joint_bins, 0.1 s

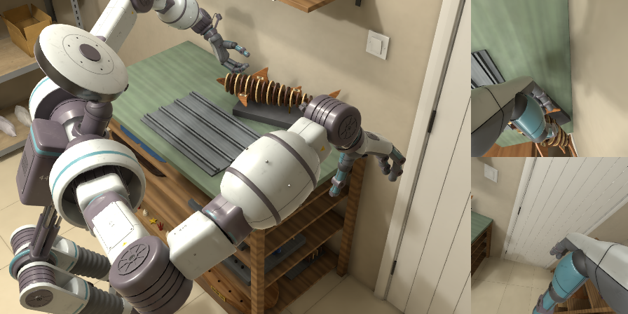R joints 33 109 20 99 105 -74 15, 615 -560 517, 0 0 -100, 100 0 0, 119, tips 21 -14 152, 30 130 154, 6 130 155. L joints -29 138 -9 64 -140 -65 69, 834 566 172, 60 -79 -9, 16 1 99, 32, tips 22 -32 153, 30 -84 155, 5 -84 155. Torso joints 422. Base. Camera 14 -1265 1360, 29 70 -65, 91 -41 -3

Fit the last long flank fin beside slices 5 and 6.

128 128 128 128 128 128 128 255 128 128 128 128 128 128 128 128 128 129 128 127 128 128 127 129 69 128 128 128 128 128 128 128 128 128 128 128 128 128
